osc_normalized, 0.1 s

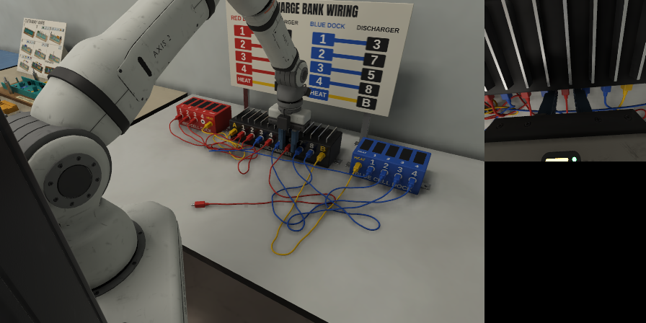R 478 -458 810, 0 0 -100, -71 -70 0, 26. Base. Camera -309 -173 1316, 82 -15 -56, -21 -98 -4

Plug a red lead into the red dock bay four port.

[-0.006, 0.008, 0.046, 0.000, 0.000, 0.000, 0.53, 0.000, 0.000, 0.000]
